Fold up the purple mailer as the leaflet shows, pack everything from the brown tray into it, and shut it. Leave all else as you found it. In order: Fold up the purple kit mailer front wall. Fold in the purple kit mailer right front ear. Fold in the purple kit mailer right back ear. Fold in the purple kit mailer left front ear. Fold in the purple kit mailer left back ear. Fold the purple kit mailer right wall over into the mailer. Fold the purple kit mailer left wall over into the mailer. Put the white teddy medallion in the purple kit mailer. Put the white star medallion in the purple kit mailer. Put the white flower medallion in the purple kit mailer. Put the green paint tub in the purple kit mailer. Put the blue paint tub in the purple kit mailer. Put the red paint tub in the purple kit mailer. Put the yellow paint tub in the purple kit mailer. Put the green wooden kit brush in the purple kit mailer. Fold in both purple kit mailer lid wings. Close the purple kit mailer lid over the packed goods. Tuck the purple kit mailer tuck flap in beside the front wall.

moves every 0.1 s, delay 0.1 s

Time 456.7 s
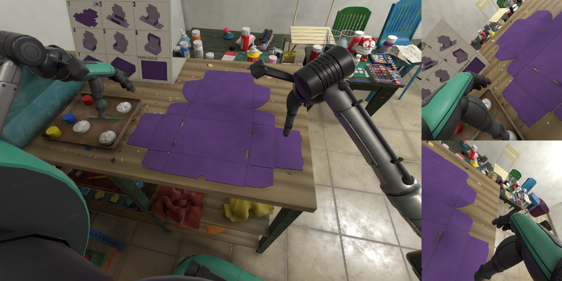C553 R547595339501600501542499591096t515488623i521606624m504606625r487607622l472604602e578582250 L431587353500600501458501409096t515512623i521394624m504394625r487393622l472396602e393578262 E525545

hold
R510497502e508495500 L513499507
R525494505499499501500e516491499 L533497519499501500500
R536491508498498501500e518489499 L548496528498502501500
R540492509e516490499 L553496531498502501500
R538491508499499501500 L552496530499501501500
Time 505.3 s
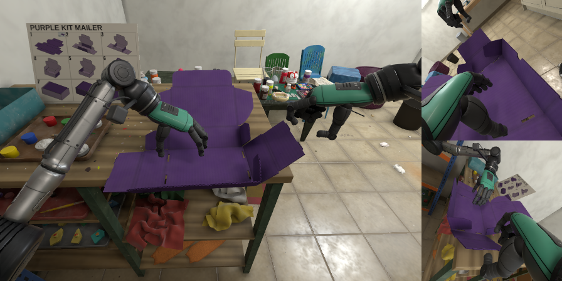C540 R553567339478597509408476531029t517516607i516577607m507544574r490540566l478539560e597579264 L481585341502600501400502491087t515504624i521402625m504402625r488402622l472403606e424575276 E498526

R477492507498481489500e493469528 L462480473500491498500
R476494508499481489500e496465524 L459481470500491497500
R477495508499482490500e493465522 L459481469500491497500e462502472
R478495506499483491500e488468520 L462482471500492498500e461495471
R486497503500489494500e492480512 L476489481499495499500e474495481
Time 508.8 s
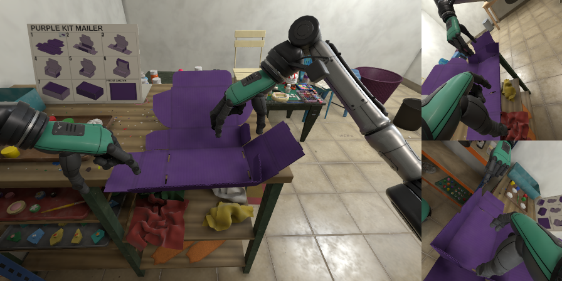C540 R515571342499600500400499492081t515498624i524595625m506595625r490540566l478539560e580561286 L452576309509599505410510458057t515502624i515405625m506456574r490460566l479461560e394581244 E498526

R484541498t500503500i500499500m500498500r500501500l501500500 L491518476500494499500t500486501i500514501m500500498r500500498l500500498
R493545499t500507500i500497500m500496500r500500499l500500499 L494523485499498500500t500498500i500501500m500501500r499500500l500500499
R496543500t500493499i500503499m500503500r500500501l500500501 L498526496499502501500t500491500i500508500m500500498r500500499l500500499
R499537500r500500501 L501526505499506502500t500505499i500493499m500500501r500500501l500500501
R500530500 L502522509499507502500
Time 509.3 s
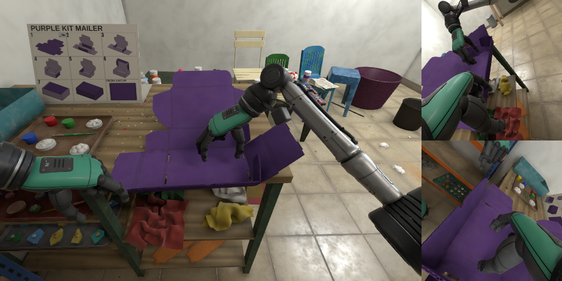C540 R508591341499600500400499492073t515504625i524593625m506592626r490540565l479539559e577570283 L449587302509599505412511454042t515493625i515415626m506456573r490460565l479461559e392586228 E498526

R501523500i500501500 L501513507
R500518500
R501511499
hold
hold
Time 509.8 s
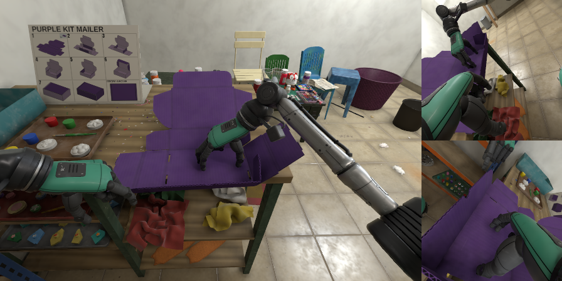C540 R508598342499600502400499492080t515498624i524594625m505593625r490540566l479539559e577574282 L450592304508600504409509459051t515498624i515408625m506456574r490460566l479461560e393586230 E498526

L501500502
R502510500 L501500503
Rm501502500 L500503511
Rt500502500 L500506519
Rm501502501 L501503524
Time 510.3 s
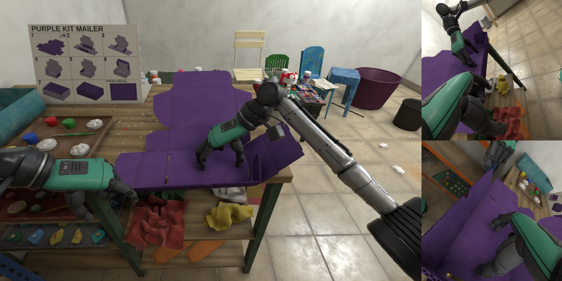C540 R508598342499600502400499493080t515499624i524594625m506594625r490540566l479539559e577574281 L450593307508600504409509459051t515498624i515408625m506456574r490460566l479461560e393586231 E498526

Rt500502501 L502498525
L503494525
L505493524500500500500
Rm501502501 L510494523
Rt500502500 L515495521i499499500
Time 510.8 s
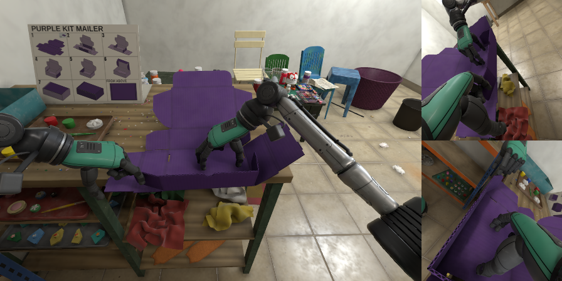C540 R508598342499600502400499493080t515499625i524594625m506594625r490540566l479539559e577574281 L451592318508600504409509459050t515498624i516409626m506456574r490460566l479461560e396585242 E498526

L519497516
L522498511
Rt499503500 L524500507i499497499e514505512
R502510499498500500500 L525502503
L524504498i500497499
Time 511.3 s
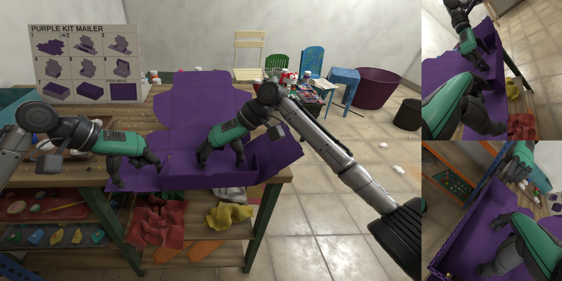C540 R508598342499600502400499493080t515499624i524594625m506594625r490540566l479539559e577574281 L462590325508600504409509459050t515498624i514409625m506456574r490460566l479461560e402585251 E498526

Rm501502501 L523506494
Rm501502501 L520509490i501498500
R501510500 L517510488
L510507491
Rt500502501
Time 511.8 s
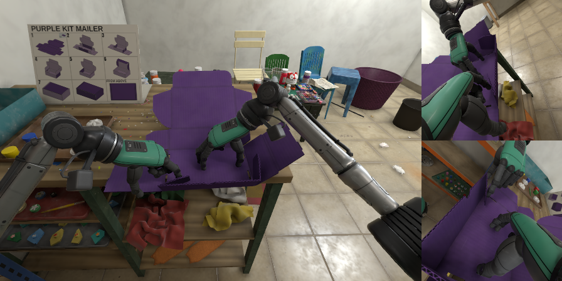C540 R508598342499600501400499493080t515499624i524594625m506595625r490540566l479539559e577574281 L471593321508600504409509459052t515498624i515407625m506456574r490460566l479461560e405588251 E498526

hold
Li501500500
hold
hold
R501511499 L501501502i501501500
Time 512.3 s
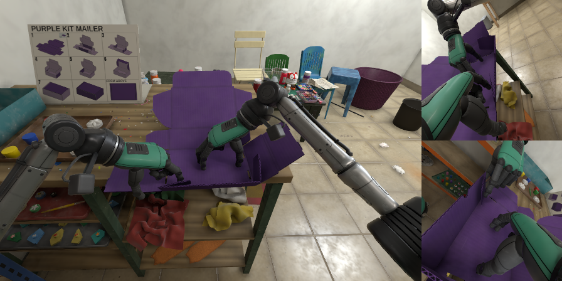C540 R508598342499600501400499493080t515499625i524594625m507594625r490540566l479539559e577573281 L472594320508600504409509459052t515498624i515407625m506456574r490460566l479461560e405589250 E498526

Li500501501
L500501502i500501501
Rm500502500
hold
Li500501500
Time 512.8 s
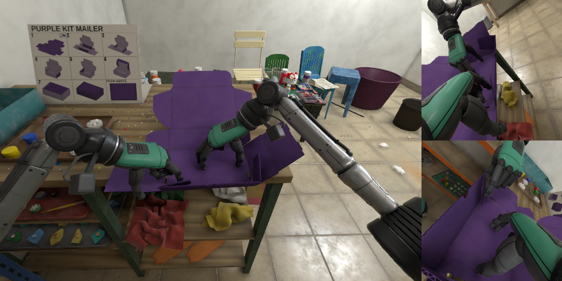C540 R508598342499600501400499493080t515499625i524594625m506594625r490540566l479539559e577574281 L472594320508600504409509459051t515498624i515408626m506456574r490460566l479461560e405589250 E498526

Rt500503500 L493496504t500493500i500504499
L479486509t500487500i500509499
L465482510i500511500
L458487504t500495500i500506500
L458494507499496501500t500499500i500504500
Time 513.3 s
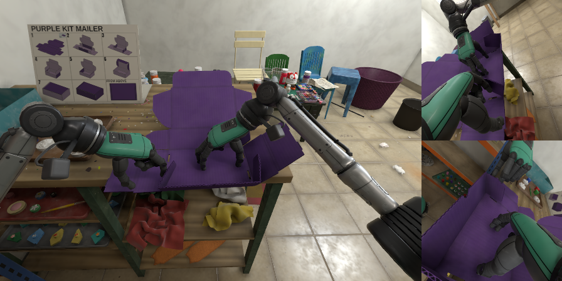C540 R508598342499600501400499493080t515499624i524594625m506594625r490540566l479539559e577573281 L462589322508600504409509459035t515487624i515418625m506456574r490460566l479461560e402586251 E498526

Rt500503500m501502501 L461498522498489503500t501488499i501513499m500500498r500500498l500500498
L465500537497484505500t500499500i500502500m499500500r500500501l501500500
L467501545496483506500t501490499i501510499m500500498r500500499l500500499
L474503550496483505500t499505501i499494501m500500501r500500501l500500501
L485505554497484505500
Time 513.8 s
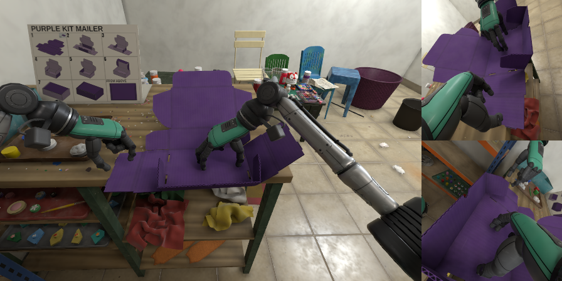C540 R508598342499600501400499493080t515499624i524594625m506595625r490540566l479539559e577574281 L443588337501600500420501440022t516479624i516428625m506456573r490460565l479461559e398580254 E498526

Rm500502502 L495508557497485504500
Rt500503501 L499508559497485504500
L502509554498486504500
L508509545499487504500
L517510530500489503500
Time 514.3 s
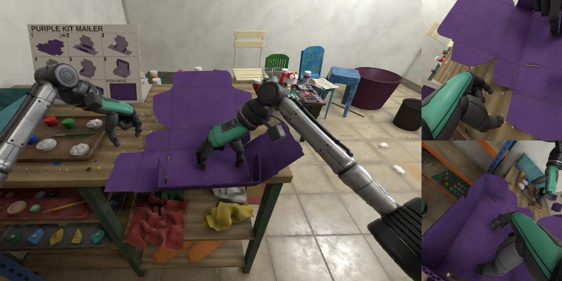C540 R508598342498600501400499493080t515499624i524594625m506594626r490540566l479539559e577574281 L439591362497600493437493423032t515485625i515420626m506456574r490460566l478461560e410571272 E498526

L527510514501491502500
L527509499501493501500
Rm501503500 L520507488501496500500
L512505481500498500500
L508502478500499500500
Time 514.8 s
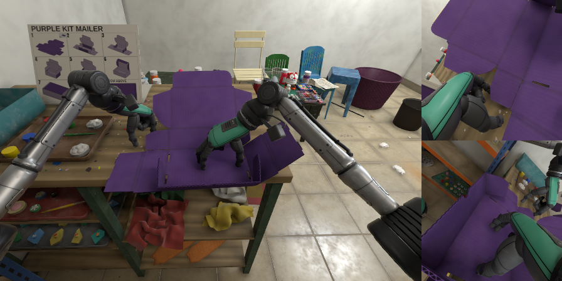C540 R508598342499600501400499493080t515499624i524594625m506594626r490540566l479539559e577574281 L450595367495600493449491415032t515485625i515420626m506456574r490460566l478461560e416572275 E498526

L508497478500499500500
L507491480499498500500i501503500
L508486483499496500500
Rt500504501m500503501 L510485485499496500500i501502499
L514486486499496500500i501502499
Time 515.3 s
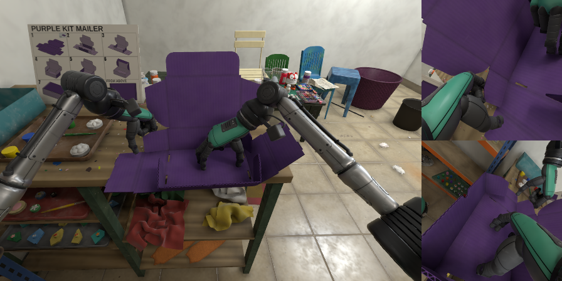C540 R508598342499600501400499493080t515499624i524594625m507594625r490540566l479539559e577574281 L454592356496600493453492412032t515486625i514420626m506456574r490460566l478461560e412577270 E498526

L518488488499496500500
L522492491500495500500i501500500
L525495495500495500500
Rt500504500 L526498500500496500500
L526501504500496500500
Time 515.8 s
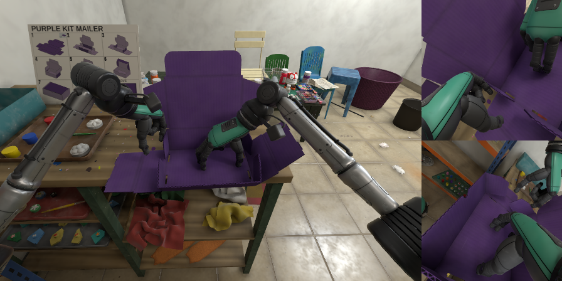C540 R508598342499600501400499493080t515499625i524594625m506594625r490540566l479539559e577574281 L464586350497600492461492408031t515486625i515422625m506456574r490460566l478461560e415578270 E498526

L525506508499495500500i501499501
L523510510499494501500
L520513512500493501500i501499501
Rt501504500 L517516513501492500500
L512515511500493500500i500498500
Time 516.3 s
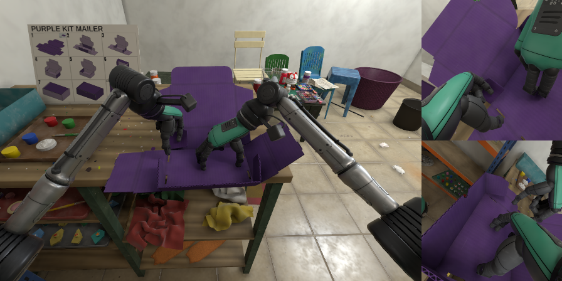C540 R508598342499600501400499493080t515499624i524594625m506595625r490540566l479539559e577574281 L476590354497600492471491405032t515486625i516422626m506456574r490460566l478461560e423578275 E498526

L506509506500496500500
hold
Li499498500
hold
Rt501504501m500502500 Li499498499
hold
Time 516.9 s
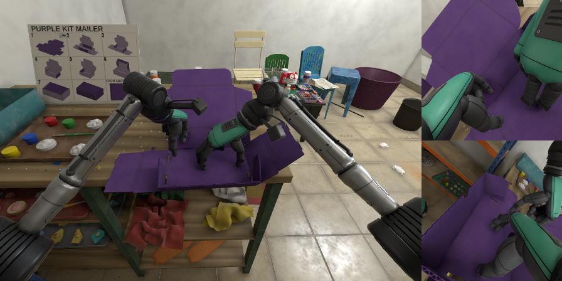C540 R508598342499600501400499493080t515499624i524594625m506595625r490540566l479539559e577574281 L478593356498600492476492403032t515486625i515421626m506456574r490460566l478461560e426578275 E498526

L499502502
Rt501504501m500501501
hold
hold
Rt501504501 L486490495500504500500i499499501
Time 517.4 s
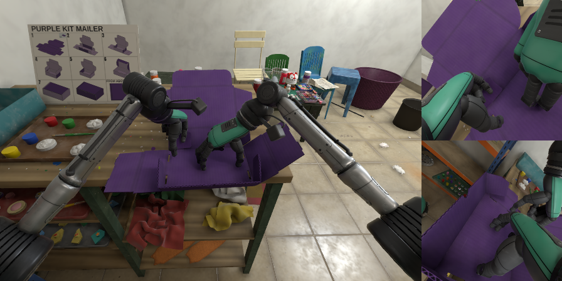C540 R508598342499600501400499493080t515499624i524594625m506595625r490540566l479539559e577574281 L478593356498600492476492403032t515486625i515420625m506456574r490460566l478461560e426578275 E498526

L473479490500508500500
L464477493499508499500i500500501
L464481499498505497500i501501500
L472478502495497492500
L482474503492490485500
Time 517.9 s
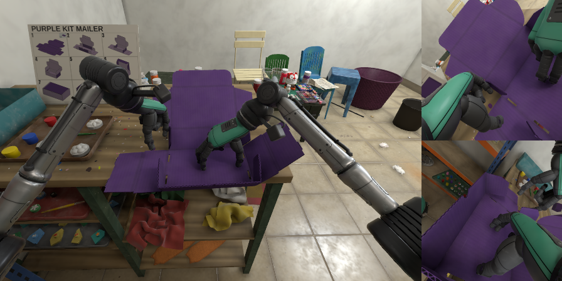C540 R508598342499600501400499493080t515499625i524594625m506594625r490540566l479539559e577574281 L464584353500600491468491406032t515486625i515420626m506456574r490460566l478461560e418577273 E498526

L491474503491485480500
L496478502491483477500
L500485501492484474500
L501492501494485473500
L502496501495485473500
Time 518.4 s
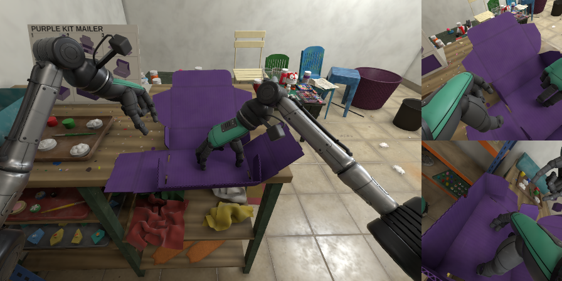C540 R508598342499600501400499493080t515499625i524594625m506594625r490540566l479539559e577574281 L462572353542589483488486402032t515486625i515420626m506456574r490460566l478461560e418576274 E498526

L502496501495484473500
L502497501495484472500
L503498500496486474500
L502499500497491483500
hold
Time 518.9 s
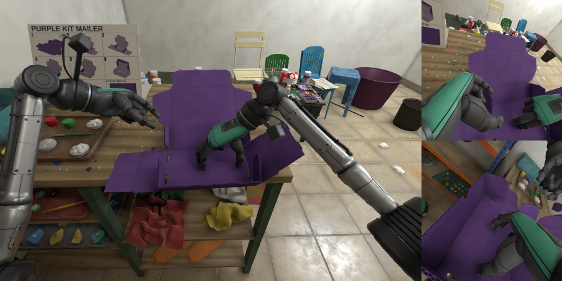C540 R508598342499600501400499493080t515499625i524594625m506594625r490540566l479539559e577573281 L464569353579561492506481402032t515486625i515420626m506456574r490460566l478461560e423588266 E498526

hold
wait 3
L501501502
hold
hold
hold
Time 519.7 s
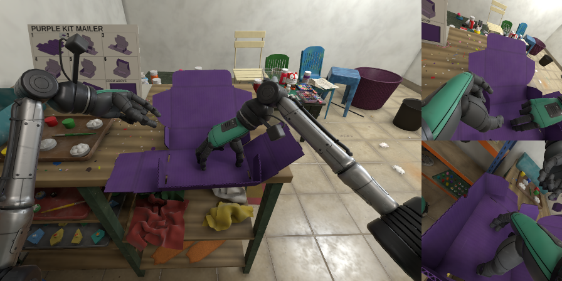C540 R508598342499600501400499493080t515499625i524594625m506594625r490540566l479539559e577573281 L465568353583556494507479402032t515486625i515420626m506456574r490460566l478461560e424589265 E498526

L505508505500498491500t501506500i500495500
L509516508501496483500t501511500i500489500
Rt501504500 L512521510501495479500t500516500i500485500e512520481
Re503501498 L512520510501495478500i500489500e503516480
L512520510500495478500e499513480
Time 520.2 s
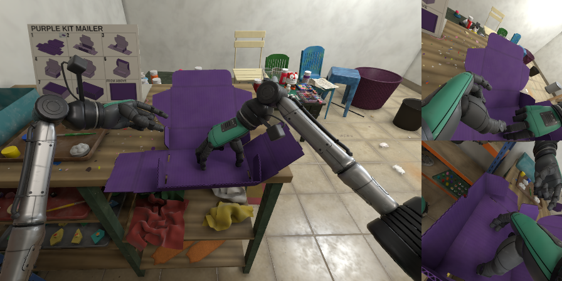C540 R508598342499600501400499493080t515499624i524594625m506594625r490540566l479539559e577573281 L469573356593536499507479403052t515499625i515407626m506456574r490460566l478461560e428594260 E498526

L511520509500495480500e500511482
L508518506500497486500e502509487
L504516501500498493500e503507490
Rt502505501m500502501 L502512495
L501508490
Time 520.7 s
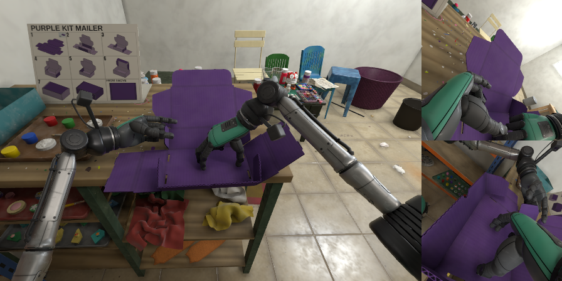C540 R508598342499600501400499493080t515499624i524594625m506594625r490540566l479539559e577573281 L473581358599512505507477403058t515503625i515404626m506456574r490460566l478461560e428599252 E498526

L501504484499500500500
L501501481498500500500
L502501479
L502502479
L502504479i497500499
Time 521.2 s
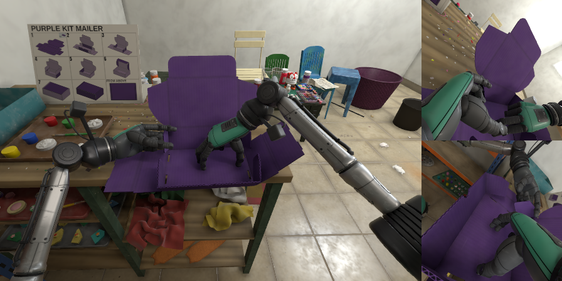C540 R508598342499600501400499492080t515499624i524594625m506595625r490540566l479539559e577573282 L474581350599512505508477403058t515503625i517403626m506456574r490460566l478461560e428603245 E498526

L501506481500501500500
L501508487504501500500
L500510494508501500500i497500500
Rt502505501 L500509499509500500500
Rm501501501 L499509501508500501500
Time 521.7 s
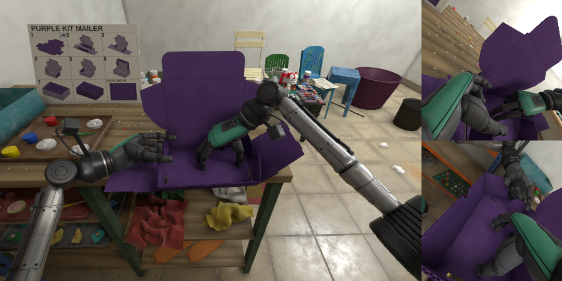C540 R508598342499600501400499492080t515499624i524594625m506595625r490540566l479539559e577573282 L474583341599512506507486401057t515503625i516404625m506456574r490460566l478461560e428606236 E498526

L499509502507500501500t499500499i497499499
L499510503507500500500t496499500i499503500e498500496
Lt494494501i500507501m500500498r500500498l501500498
Lt492493500i500507501m500500497r500500497
Lt492498500i500503501m500500497r500500497l501500497
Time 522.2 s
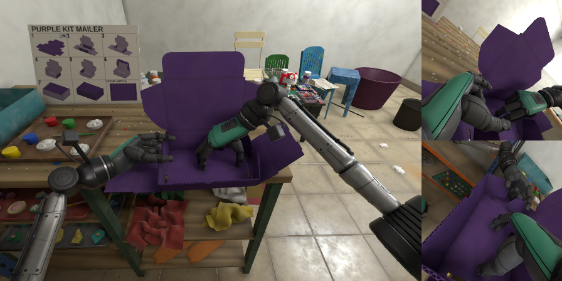C540 R508598342499600501400499493080t515499624i524594625m506595625r490540566l479539559e577573282 L474584342599512507508497400051t524498626i515408626m506456574r490460565l479461559e428606234 E498526

Lt491503499i499499500m500500497r500500497
Lt492500499i499497500m500500497l500500498
Lt494490499
Li499499500
Lt494497499i499501499
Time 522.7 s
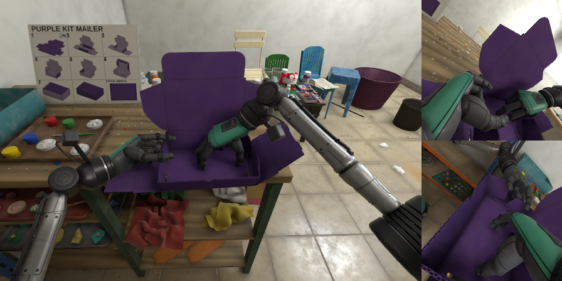C540 R508598342499600501400499493080t515499624i524594625m506594625r490540566l479539559e577573282 L474585342599512507508496400038t524486625i516408627m506456569r490460561l479461556e428606234 E498526

Lt495504499i499500499
Li499498499
Li499495499
L500506501
hold
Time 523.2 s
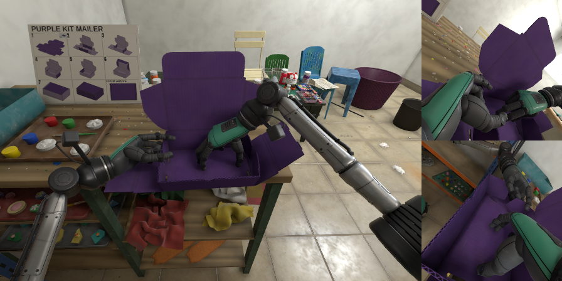C540 R508598342499600501400499493080t515499624i524594625m506594625r490540566l479539559e577573282 L474585342599512507508497400037t524484624i517408626m506456569r490460561l479461556e428606234 E498526

hold
hold
Lt495490500i505507500
Lt495483501i506508501
Lt495487501i504506501
L501503501500500500500t496499501i501500500
